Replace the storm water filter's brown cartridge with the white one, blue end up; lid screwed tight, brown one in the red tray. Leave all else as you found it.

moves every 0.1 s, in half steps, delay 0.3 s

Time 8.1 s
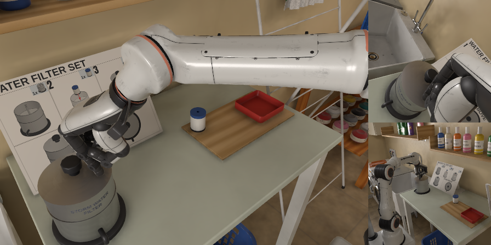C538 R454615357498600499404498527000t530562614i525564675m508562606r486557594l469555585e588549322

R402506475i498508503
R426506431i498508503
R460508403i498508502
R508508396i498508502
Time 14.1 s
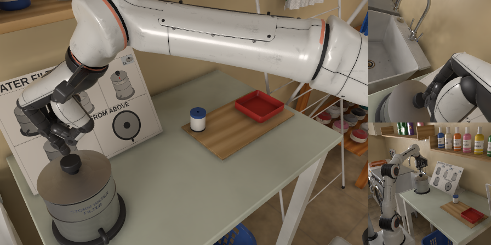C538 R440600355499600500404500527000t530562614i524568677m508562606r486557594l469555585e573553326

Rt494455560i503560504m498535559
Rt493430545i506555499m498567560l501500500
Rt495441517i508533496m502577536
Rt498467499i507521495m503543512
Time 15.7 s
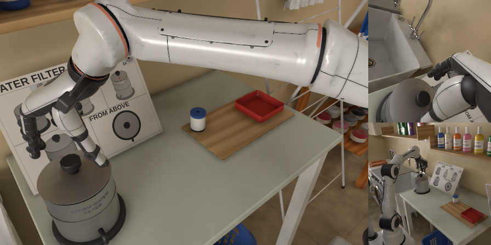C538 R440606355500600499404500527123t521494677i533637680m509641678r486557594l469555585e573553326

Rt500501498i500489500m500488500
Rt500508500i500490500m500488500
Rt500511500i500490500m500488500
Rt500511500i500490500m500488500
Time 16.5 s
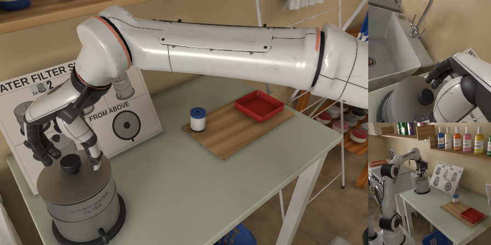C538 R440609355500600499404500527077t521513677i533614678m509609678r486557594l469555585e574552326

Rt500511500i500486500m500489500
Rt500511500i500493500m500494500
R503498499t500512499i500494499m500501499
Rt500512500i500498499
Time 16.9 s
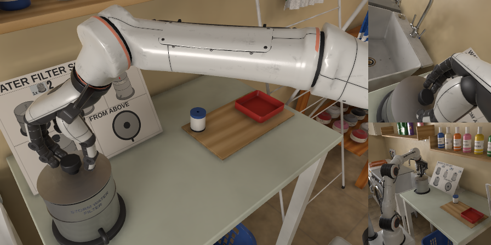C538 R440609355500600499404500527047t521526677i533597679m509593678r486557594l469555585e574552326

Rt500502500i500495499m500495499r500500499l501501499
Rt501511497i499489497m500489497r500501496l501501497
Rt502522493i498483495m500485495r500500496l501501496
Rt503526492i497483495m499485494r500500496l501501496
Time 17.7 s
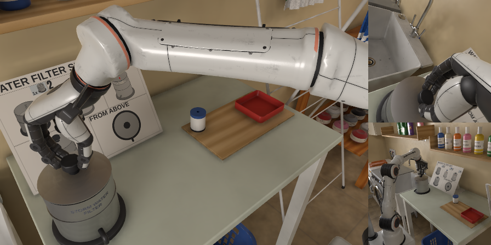C538 R440609355500600499404500527031t521538676i534590678m509590678r486557589l470557580e574552326

R504486498
R504484498t502526492m500485494r500501496l500501497
R504484500
R504488500t502525493i497485496m499486495r499501497l500501497
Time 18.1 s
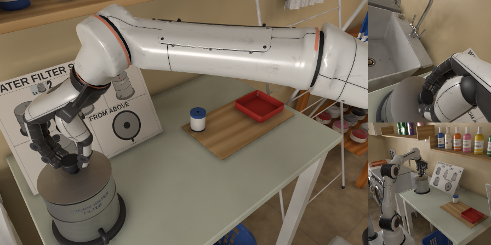C538 R440608355499600499404500527031t521537677i534590678m509589678r486558584l469558576e574552326

Rm499486495r499502498
hold
Rt502524493r500502499
Rt502523494m500487495
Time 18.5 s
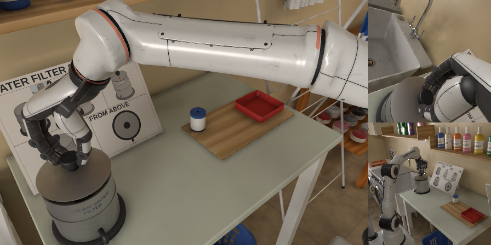C538 R440606355499600499404500527031t521537676i534590679m509589678r486559580l469559573e573552326

R508480503t502522494i498486496
R516458508
R538458522m499488495
R561478542t502522494i498487496
R579494555
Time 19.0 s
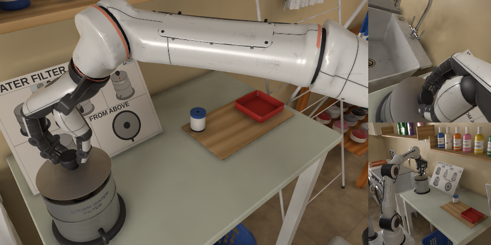C538 R440604356500600499404500527031t521536677i534589679m509589678r486561579l469559572e573552326

R587496561
R591496561t503523494
R590498563
R587510561
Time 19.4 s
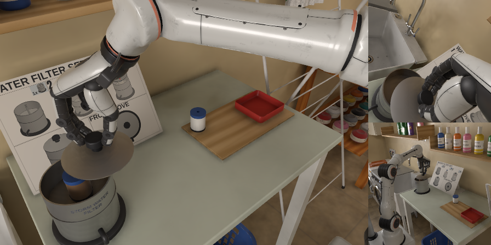C538 R454600365499600499404499527031t521536676i534589679m508588678r486561579l469559572e582550325

R585526560500500496500
R571552548
R553578536
R531596522
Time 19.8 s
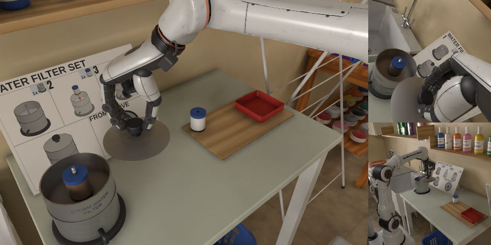C538 R473602379499600499404499527031t522536677i534589679m508588678r486561579l469559572e594548322

R513604509
R504604500
R503602499
R503588499
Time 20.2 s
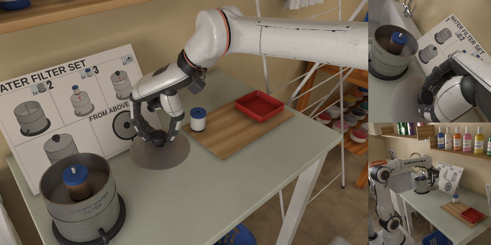C538 R482620386500600499404500527031t522536677i534589679m508588678r486561579l469559572e598548320

R501568498
R501548498
R503538499
R503522499
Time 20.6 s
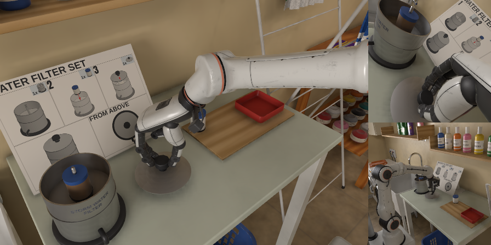C538 R482641386501600499404501527031t522536677i534589679m508588678r486561579l469559572e595548323

hold
hold
Rt501516497i498492498m500493498
R503498499t500504499i500498499m500498499
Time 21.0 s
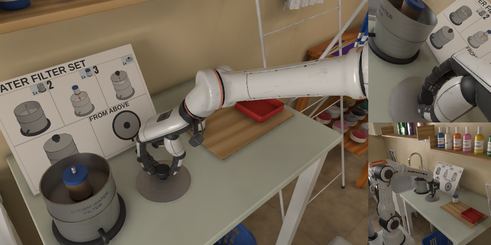C538 R482648386500600500404500527031t522536677i534589678m508588678r486561579l469559572e593548324

R503496499t500499500i500501500m500501500
R501490498t500499500i500501500m500501500
R500466500t500498500i500502500m500502500
R502438501t500498500i500502500m500502500
R502412501t500494500i500509500m500509500r500499502l500499502
R499400497t500490500i499514500m500515500r500495505l501496504
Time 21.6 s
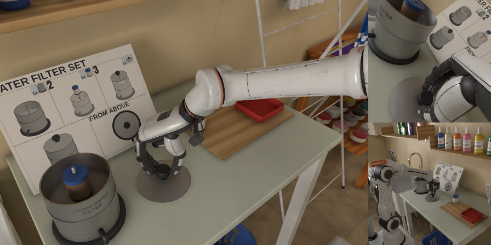C538 R482646386500600499404501527035t522533677i535590679m508590678r486561579l469559572e594548324

R489394491t500487500i499517500m500518500r500497508l500499506
R478398483t500492500r500499505l501499504
R458406468t500498500r500500503l501499507
R442424458t500502500r500500503
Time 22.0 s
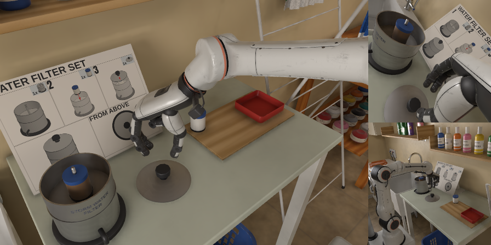C538 R482627386500600500404500527056t521525677i534603679m508603678r486557583l469557575e597548321

R426446448l501499505
R421468442r500500503
R415484436r500500503
R416494439r500500503
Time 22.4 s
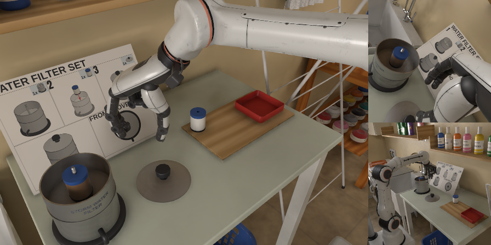C538 R471609378500600500404501527068t521521677i534611679m508611678r486557589l469555583e595548322

R416498439
R421500442
R438500453r500500501
R457498467
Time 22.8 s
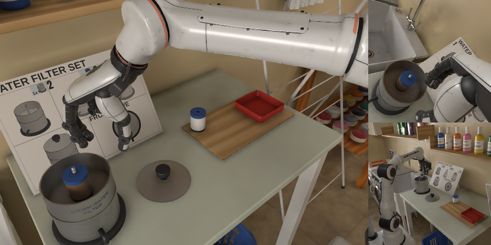C538 R453606365502600500404502527068t521522677i534611679m508611678r486557593l470555584e584550325

R480498483
R496498495
hold
hold
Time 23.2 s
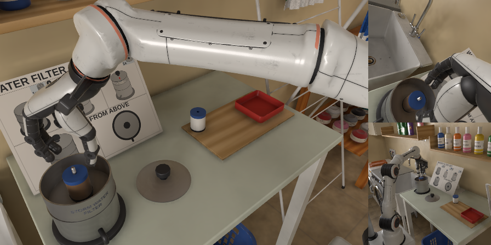C538 R440606355501600500404501527068t521522677i534611679m508611678r486557594l470555585e573553326

R504518500t500503500i500496500m501497500
R504538500t500504499i500497499m500498499
R503550499t500512499i500494499m500494499r500500497l500501498
R503548499t500501500i500499500m500499500r499500500l500501500
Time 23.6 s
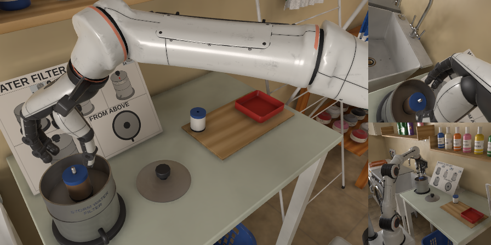C538 R440606355500600500404501527068t521522677i534611679m508611678r486557594l470555584e573553326

R504542500t500506500i500496500m500496500r500500499l500500499
R504534500t500496500i500501500m500501500r500500502l500500501
R504516500t500497500
R503502499
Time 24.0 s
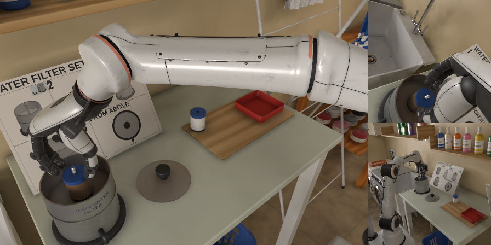C538 R440617355501600499404501527056t521529676i534606678m509607678r486557593l470556584e573552326

hold
hold
Rt500502500i500498500m500498500
Rt500508500i500492500m500492500
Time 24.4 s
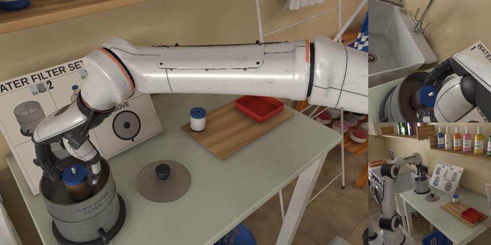C538 R440620355500600499404501527059t521526676i534607678m509607678r486557594l469556584e574552326

Rt500511500i500488500m500489500
Rt500511500i500488500m500489500
Rt500497500i500499500m500496500
Rt500504499i499498499m500499499r500500499
Rt501517496i499494498m500495497r500500496l501500497
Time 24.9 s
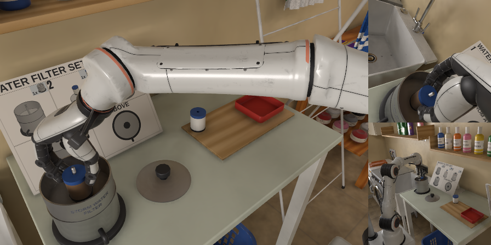C538 R440620355500600499404501527043t521534677i534598678m509599678r486557594l469556584e574552326

Rt502528493i499488497m500490496l501501496
R502494501t503528493i498487497m500488496r500500496
R502472501t503527493i498485497m499486496r500500496l501501496
R502446501r500500496
R503430499r500501496l500501497
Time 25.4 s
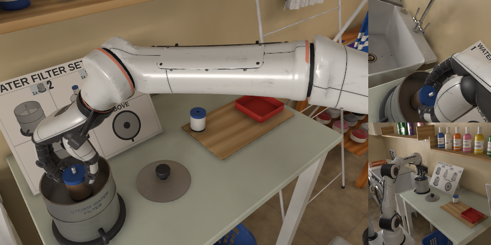C538 R440620355501600499404501527040t521535676i534597678m509597677r486557591l470556582e573552326

R504428500i498487496r500501496l500501497
R504426505
R506424509t497525493i498490497m500486495r500501496l500501497
R521426519502504501500
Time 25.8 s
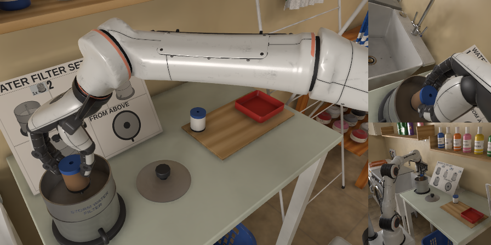C538 R440612355500600499404500527037t524537676i534594678m508597678r486557586l470558577e574552325

R537434531500510500500
R557460548500516500500i499493498m500484494r499502498l500500498
R575486565500520500500
R585502571501522498500
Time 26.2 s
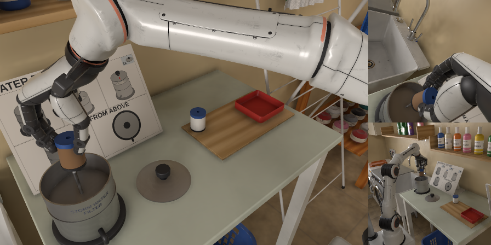C538 R441597357500600500404500528035t523538676i533591677m508598678r486558581l469559574e573552326

R584502573501520498500
R582506572501518498500
R582510572501516498500
R584512573501520498500t498524493r500501500
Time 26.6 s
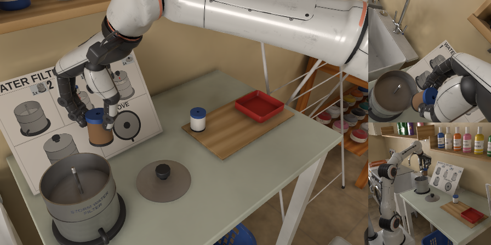C538 R456592370499600500409499541035t523538676i533591677m508598678r486560579l469559572e583550325

R583514570501524498500
R580518571501522498500
R580520571501520498500
R582520572502518497500
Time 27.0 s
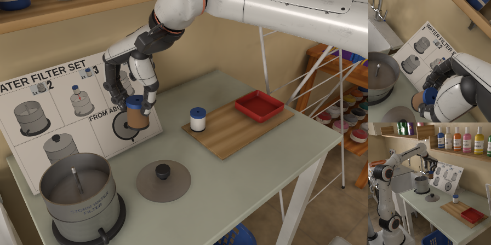C538 R473595386499600499415499553035t522538676i533591677m508598678r486560579l469559572e594548322

R582518572502518497500
R580520571501518498500i499494499
R582520572501516498500
R582520572502516497500
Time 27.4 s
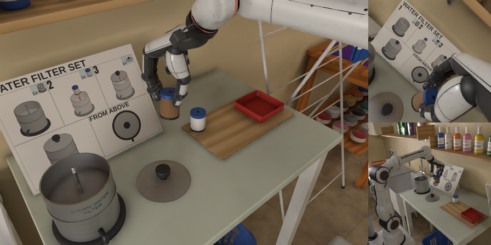C538 R490599401499600499425500566035t521538676i533591677m508598678r486561580l469559572e600548319

R580520571502518497500
R580520571501518498500
R579520570503518499500
R580520571504518498500
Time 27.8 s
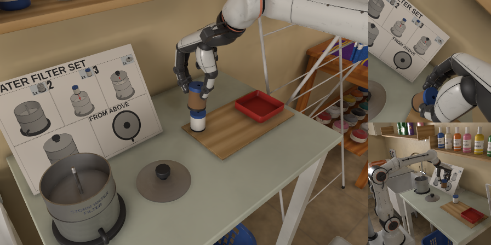C538 R508604417499600499434500575035t521538676i533591677m508598678r486561580l469559572e601548318

R580520571501518498500
R579520570501516498500m500483493
R580520571502518497500
R580520571502518497500
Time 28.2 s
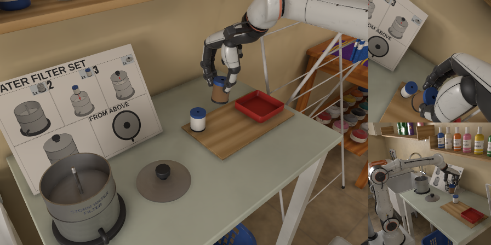C538 R525608433499600500444500583035t521538676i533591677m508598678r486561580l469559572e601548319

R579520572503518499500
R579520572503518499500
R577522569501518498500
R566534559502516497500
